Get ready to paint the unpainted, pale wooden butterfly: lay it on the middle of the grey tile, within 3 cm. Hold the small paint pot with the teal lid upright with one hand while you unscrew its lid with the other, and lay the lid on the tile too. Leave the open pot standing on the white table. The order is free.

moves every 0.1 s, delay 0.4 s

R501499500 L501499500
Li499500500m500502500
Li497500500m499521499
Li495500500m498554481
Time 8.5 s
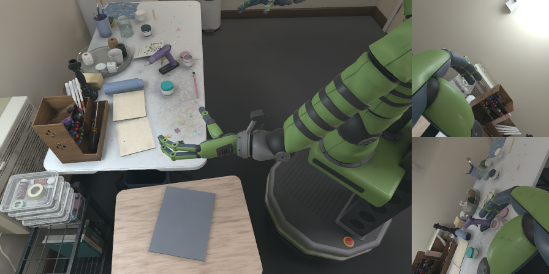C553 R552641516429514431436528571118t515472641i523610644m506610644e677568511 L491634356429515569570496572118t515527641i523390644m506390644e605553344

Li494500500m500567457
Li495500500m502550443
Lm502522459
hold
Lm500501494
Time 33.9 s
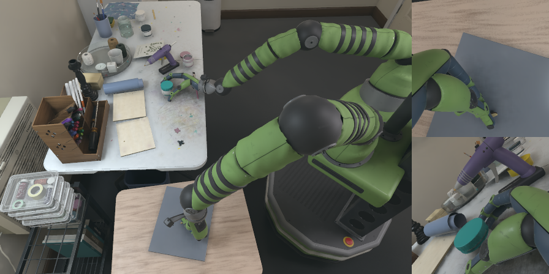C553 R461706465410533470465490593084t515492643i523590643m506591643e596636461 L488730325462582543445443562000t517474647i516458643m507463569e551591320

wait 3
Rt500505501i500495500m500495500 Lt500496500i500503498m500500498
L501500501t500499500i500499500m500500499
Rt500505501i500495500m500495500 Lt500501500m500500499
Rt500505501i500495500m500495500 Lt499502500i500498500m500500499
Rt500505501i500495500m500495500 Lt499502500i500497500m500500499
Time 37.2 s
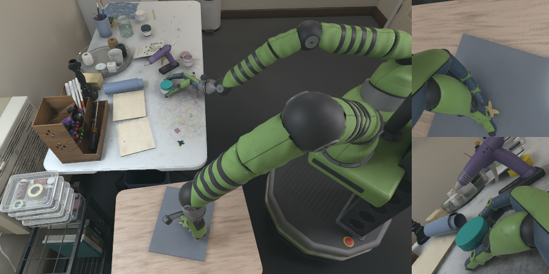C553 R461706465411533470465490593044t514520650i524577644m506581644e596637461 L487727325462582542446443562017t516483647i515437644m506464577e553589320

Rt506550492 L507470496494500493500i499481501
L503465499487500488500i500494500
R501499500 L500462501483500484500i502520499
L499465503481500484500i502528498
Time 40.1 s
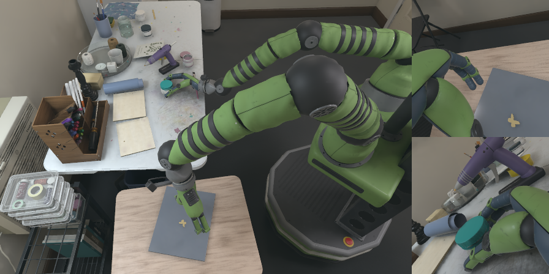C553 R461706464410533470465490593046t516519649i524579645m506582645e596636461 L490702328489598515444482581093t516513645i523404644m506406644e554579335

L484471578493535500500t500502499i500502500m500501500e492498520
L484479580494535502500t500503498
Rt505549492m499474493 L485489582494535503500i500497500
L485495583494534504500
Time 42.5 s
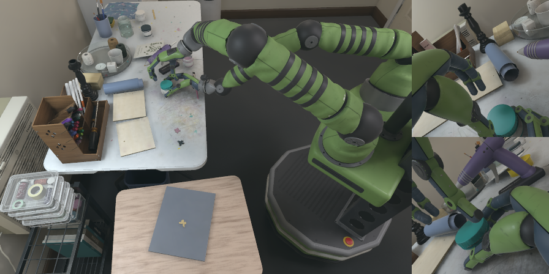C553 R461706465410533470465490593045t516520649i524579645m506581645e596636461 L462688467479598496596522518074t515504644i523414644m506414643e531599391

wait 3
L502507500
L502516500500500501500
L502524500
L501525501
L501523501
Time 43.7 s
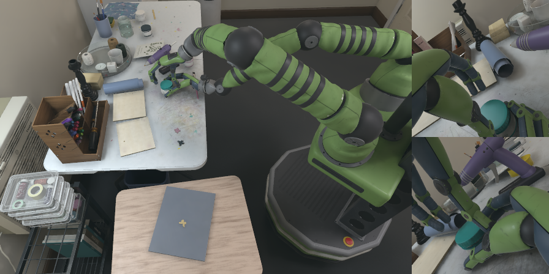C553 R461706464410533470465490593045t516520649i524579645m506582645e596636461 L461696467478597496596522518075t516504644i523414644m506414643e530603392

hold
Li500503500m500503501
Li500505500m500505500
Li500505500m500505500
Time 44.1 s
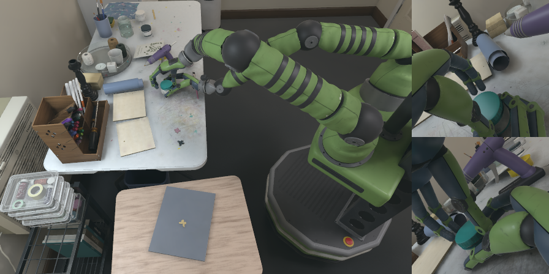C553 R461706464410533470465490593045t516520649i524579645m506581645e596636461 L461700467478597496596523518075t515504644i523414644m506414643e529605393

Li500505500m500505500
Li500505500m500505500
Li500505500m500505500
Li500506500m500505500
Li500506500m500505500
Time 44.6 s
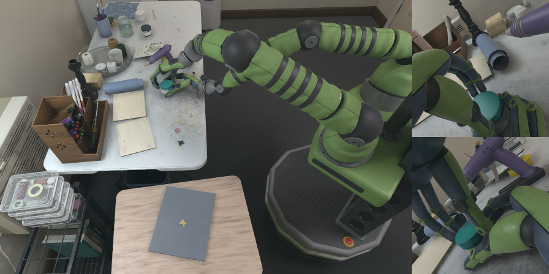C553 R461706464410533470465490593045t516520649i524579645m506581645e596636461 L461700467478597496596523518069t515504644i523420644m506420644e529605393

Li500500499m500505500
Lm500505500
Lt500491502i499508498m500503499
Lt501468505i498523495m500509497
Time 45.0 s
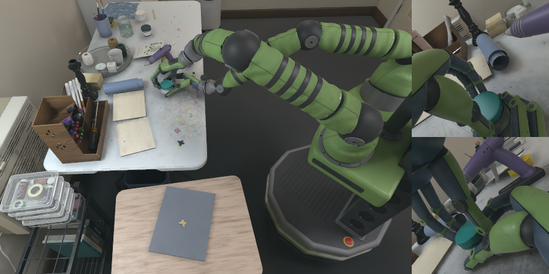C553 R461706465410533470465490593045t516520649i524579645m506581645e596636461 L461700467478597496596523518064t515504644i524425644m506426644e529605393

Lt502446502i497534489m500516494
Rt504548492i495459486m500475493 Lt503441498i496537485m500519492
R501499500 Li495538485m499520492
Lt504449496i495539484
Rt503547491 Lt505450497
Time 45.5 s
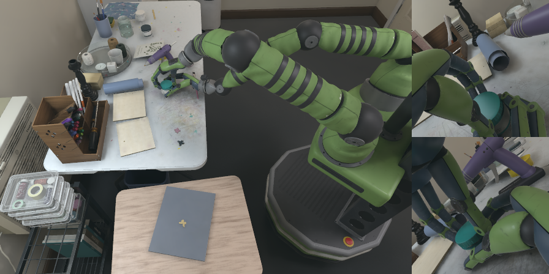C553 R461706465410533470465490593045t516520649i524579645m506582645e596636461 L461700467478597496596523518055t514498647i524426644m506428644e529605393

hold
hold
L500502500
L500504500
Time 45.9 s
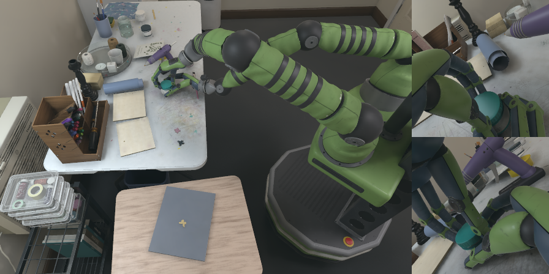C553 R461706465410532470465490593044t515521649i523579645m507581645e596636461 L462699467478597496596522518050t513492648i524426644m505428644e529605393

L500506500
L500508500
L500510500
L500511500
L500511500499497500500t504447495i496537485m501518492
L500511501499493500500
L500511501499486500500
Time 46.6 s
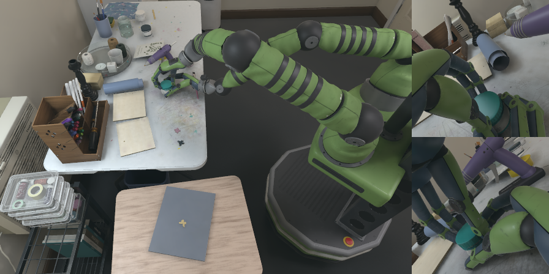C553 R461706464410533470465490593044t515521649i523579645m507582645e596637461 L462700467478597497596523519050t513492648i524426644m505428644e529605393

L500511501499480500500e497522524
L500511501499475500500e498527529
L500510501499472500500
L500510501499471500500
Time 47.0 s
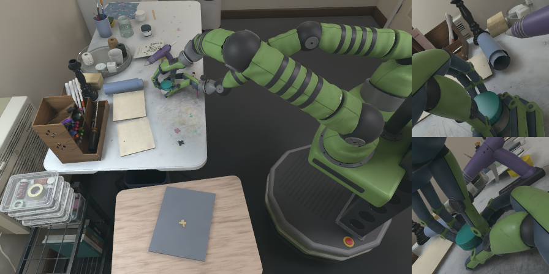C553 R461706464410533470465490593044t514521649i523579645m507582645e596637461 L462700467478598496595522523050t510491647i524425644m506427644e529606395

L500510500499470500500t513450497
L500510500499469500500
Rt507548491 L500509499499469500500
L500509499499470500500
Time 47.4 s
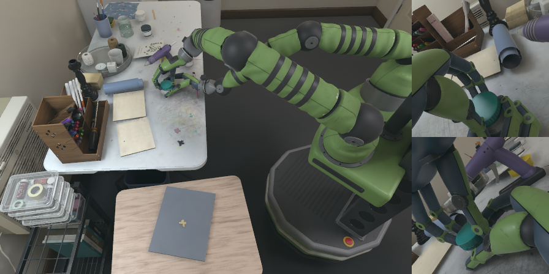C553 R461706464411533469464490593044t514521649i523578645m507582646e596637461 L462700468480598490585522547048t501489646i526426644m507425644e529613405

R502500501500502500500 L501508499499472499500
L501508499499477499500t522456497i490534486
L502508498500482499500
hold
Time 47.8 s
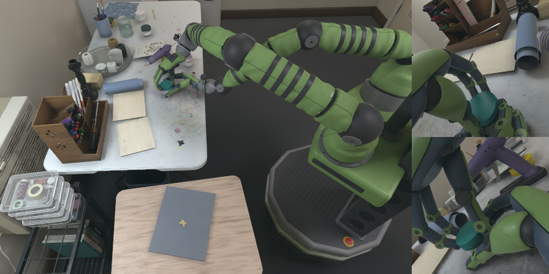C553 R461706464411533468463490592044t513521649i524579646m507582646e596636462 L461700468484597484566523572042t493483645i529428644m507425644e531623416

Rt509547491
hold
hold
R501499502 L502506499t512478503i497519495m499511497
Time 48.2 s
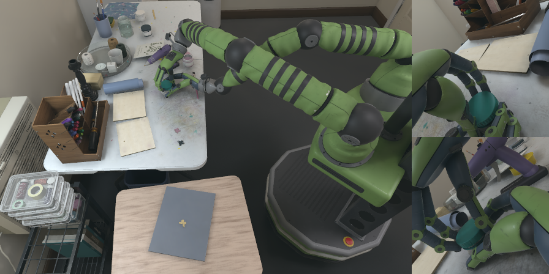C553 R461706464412533467462490592045t513522649i524580646m507583647e596636462 L461700468487597480549523584042t489483644i528427644m507425644e533630423

L502504499t500499500i500501500m500500501
Rt509548492i495457483 L502502499t500501500i500499500m500499500
L502500499500498499500t501502500i499498500m500499500
L502497499t502502500i499499499m500498499
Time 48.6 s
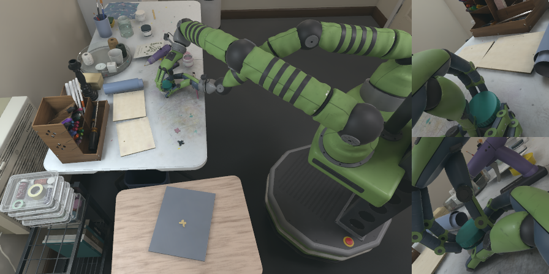C553 R461706464411533468463490592047t514520648i524580646m507583647e596636462 L461701468488597480546523586042t490483644i525427644m507426644e534631424

L501496498500500500500t501502501i499498500m500497500
L501496498500505500500t512513501i499492500m499492500
L501496498500512500500t518518500i498490500m499490500
L501495499500523500500t527519499i498494500m499494500
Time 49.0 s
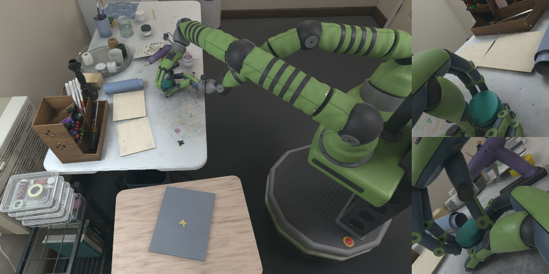C553 R461706465411533469464490593047t517519648i522580646m506582646e596636461 L461700468489597480545523586047t489486643i526424644m508424644e534631424

L502495499500532500500t524512498m499499500
L502496498500539500500t519506498
Rt502548493i498457484 L503497498500543500500t503498501i500501500
L504499498500542500500t494496501
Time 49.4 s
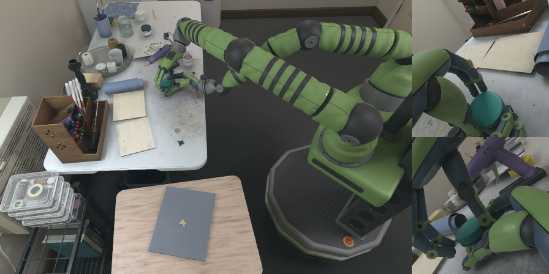C553 R460705465411533470465490593047t520519648i522581646m506582646e596636461 L461699468487597481555523581075t507504644i524415644m507414644e532626419

L504500499500539500500t492496501e495473455
Rt501547491 L504500499501531500500
L502500499501523500500
L502499500501513500500t499499500
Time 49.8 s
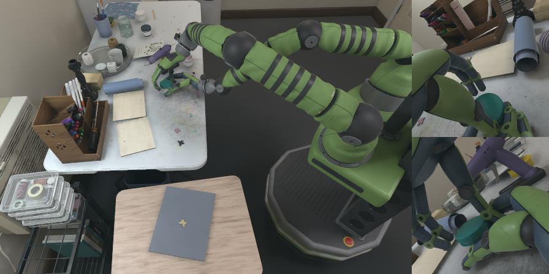C553 R461706465411533470465490593045t520521649i523580646m506582646e596636461 L461699468481597487582523552076t522507644i523415644m506415644e530611404

L501500500
Rt502548492
hold
L501499500500500500500
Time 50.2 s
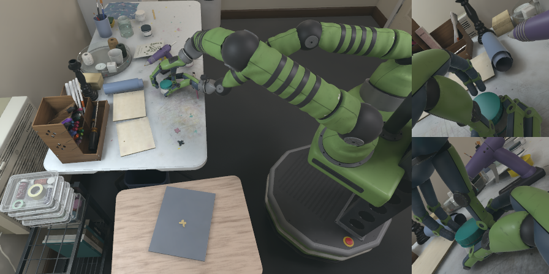C553 R461706464411533470465490593046t518520648i524580646m507582646e596636461 L461699468478597495595523521073t516504645i523416644m506415644e529606394

hold
Lt500496501i500505500m500506500
hold
L500499501t500496501i500505500m500506500
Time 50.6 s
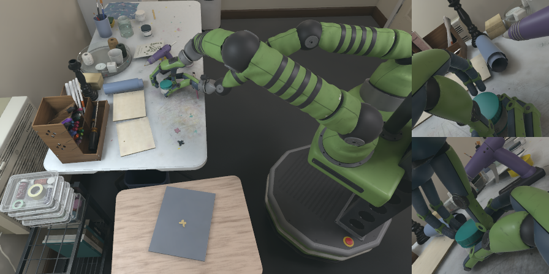C553 R461706464411533470465490593046t517520648i524580646m507582646e596636461 L461699468478597496596523518072t515503645i523416644m506415644e529606393

Lt500501500i500505500m500506500
Li500505500m500506500
Li500505500m500506500
Rt502548492 Lt500491502i499505499m500503499
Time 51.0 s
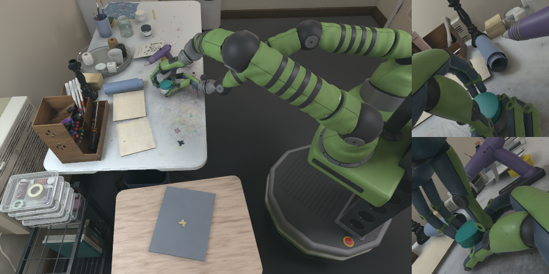C553 R461706464411533470465490593047t517520648i524580646m507582646e596636461 L461699468478597496596523518064t515500645i523420644m506421644e529606393

Lt501468503i498518495m500509496
Lt502446500i497530489m500516493
L501501500t503441497i497535487m500519493
L501503500t504442495i496538485m500524492
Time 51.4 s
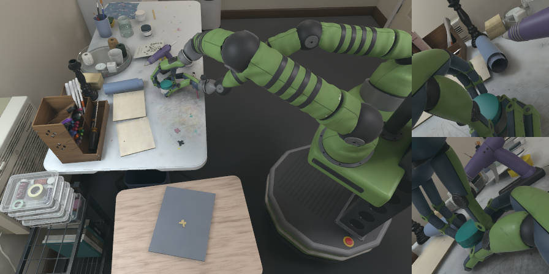C553 R461706464411533470465490593047t516520648i524580646m507582646e596636461 L461699468478597496596523518061t515501645i523425644m506426645e529606394

L500504500i496539485
L500505499t506445494m500525491
L500507499t507445495
hold
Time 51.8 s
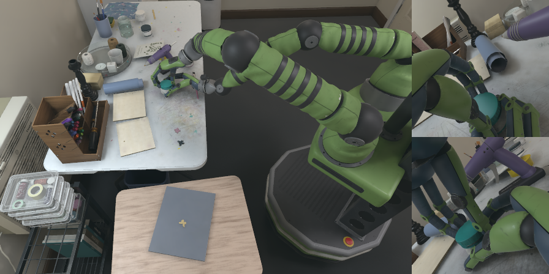C553 R461706464411533470465490593047t516519648i524580646m507582646e596636461 L461699468478597496596522518050t512490648i524425644m505425644e529606394

L500507500
hold
L500507500
Lt508448493i492539484
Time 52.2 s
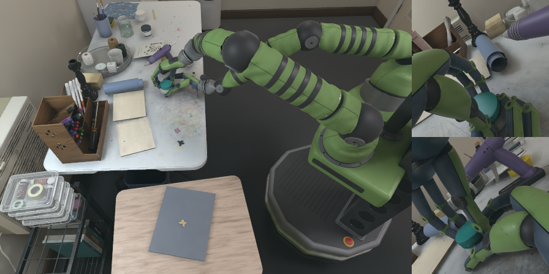C553 R461706465410533470465490593047t515519648i524580646m507583646e596637461 L461700468478597496596523519048t513488648i528426644m505425645e529606394

Lt505445492i492537485m500523491
hold
L499507500500497500500
L499507500500493500500
L499507500500487500500
L498506500499482500500
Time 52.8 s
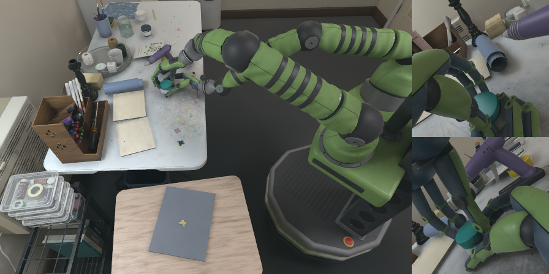C553 R461706465410533470465490593047t514520648i524580646m507583646e596637461 L462700468477597496596523519049t512488648i525425644m505424645e529606394

L498506500499477500500
L498506500499474500500
Rt507548492 L498506499499472500500
L498506498499472500500t515446494m500526490
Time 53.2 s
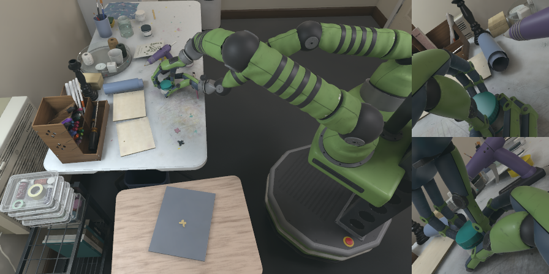C553 R461706465411533470465490593047t514520648i524580646m507583646e596637461 L461700469478597495594523527049t508488648i525425644m505423645e529608398

L498506498500471499500t518446494m499527490
L498506497500471499500t521447495i493537486
L499505497500471499500t524447495m498528490
L499506497499473499500t526446494
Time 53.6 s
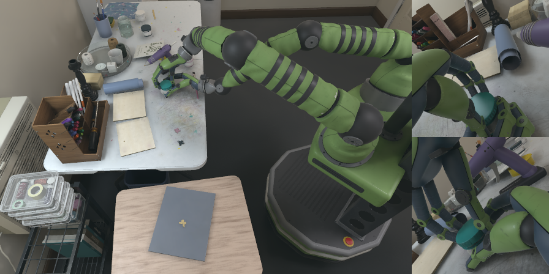C553 R460706464411533469464490593047t513520648i524580646m507583647e596636461 L461700469480597489583523551048t501486647i526426644m506422645e530615408

Rt509548493m498473491 L499506497499478499500
L499506498500484500500t511446493m499526491
L499507498500491500500t505446493
Rt507547491 L499507498500495500500
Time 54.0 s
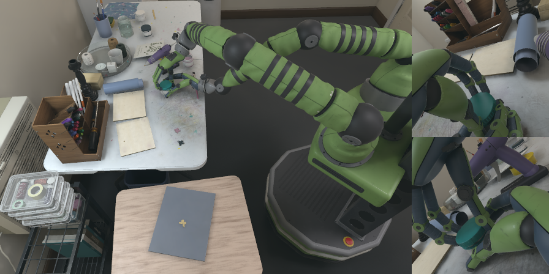C553 R461706464412533467462491592047t514520648i525580646m507583647e596636462 L460700469485597483562523575047t505486647i527426644m506422645e532623417

hold
hold
hold
L501503497t506459498i495530490m501520494
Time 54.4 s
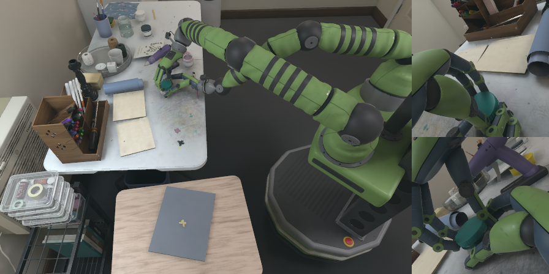C553 R460706464411533469464490593044t516522649i524579646m507583646e596637461 L460700469487597481552523583049t510487648i526424645m504422645e533629423

L501500497t502486501i498511498m501507498
L501497497t500501500i500499500m500499500
L500494497501501499500t500501500
L500491496506505495500t501500500i500498500m499498500
L499489494511513491500t500499500i500498500m500497500
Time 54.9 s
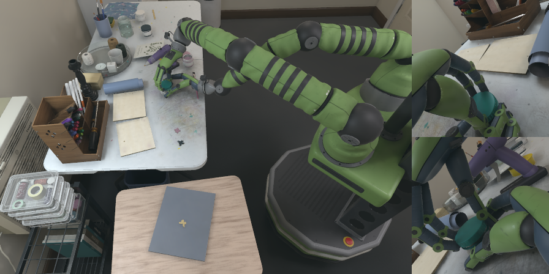C553 R460706464411533469464489593046t516520648i524580646m507582646e596637461 L460700469487597481551523583048t509487648i526424645m505422645e534629423

L499487493515526487500t501503500i499494500m500495500
L500488493515539486500t504506499i498496499m501497499
L501491494511552489500t506506498i498498499m501500499e485461426
L502494497506560494500i498501499m501502499e489470430
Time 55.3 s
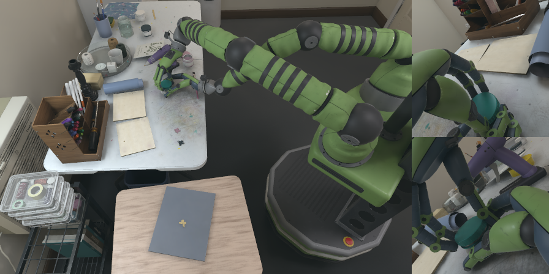C553 R461706464411533469464490593046t518519648i524580646m506582646e596636461 L460699469490598484554519582057t509493647i526422645m504421645e532625418

Rt503549492m500475492 L502497498502565498500
L502498499501567499500
L502499499501565500500
L502500498501561500500
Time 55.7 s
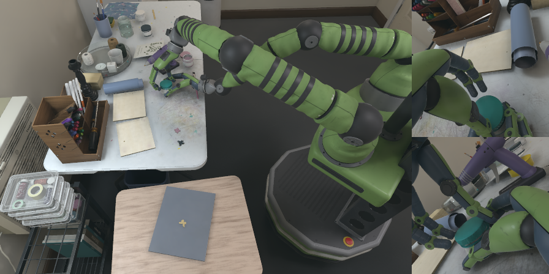C553 R461706464411533470465490593046t519519648i523580646m506582646e596636461 L460696467502600500586499552066t514499645i524418644m505418644e527612396

L501503498501549501500t499500500
L500504498501536501500t498501500
L500503500501521500500
L501501500501510500500t499500500
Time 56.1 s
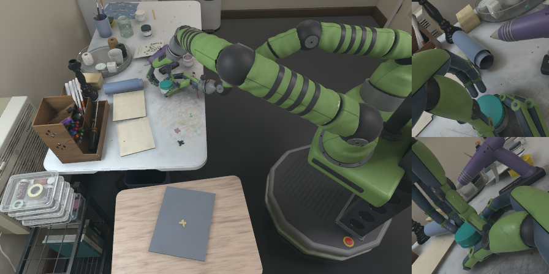C553 R461706464410533470465490593046t518520649i524580646m507582646e596636461 L461696467503600499596497472065t517499645i523419644m506419644e525608378

Rt502548492i496458485
hold
hold
Lt501500500
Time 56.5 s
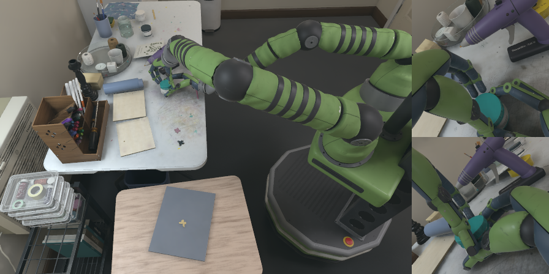C553 R461706464411533470465490593046t518520649i524580646m507582646e596636461 L461697467502600498582497443066t515500645i523419644m506419644e523611371

hold
hold
hold
L502499501
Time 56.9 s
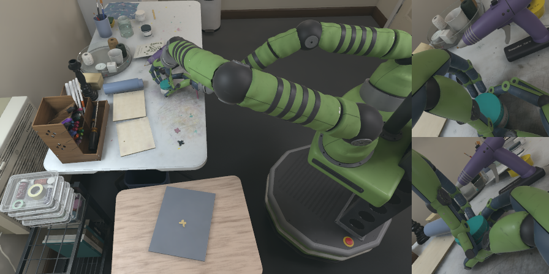C553 R461706464411533470465490593044t517521649i524579646m507582646e596636461 L461697467502600499582498442066t515500645i523419644m506419644e523611371

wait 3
Lt500498500i500503500m501503499
Lt500495500i500505500m501506499
Lt500495501i500505500m500505500
Lt500495500i500505500m500505500
Lt500495500i500499500m500499500
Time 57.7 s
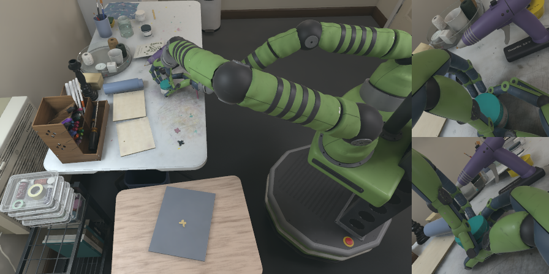C553 R461706465411533470465490593044t517521649i524579646m507582646e596636461 L461697467502600499582498442063t515499645i523420644m506420644e523611371

Lt500495501i500499500
Lt500499501i500502500m500502500
Lt500496501i499506499m500505499
Lt500490501i499509499m500506499
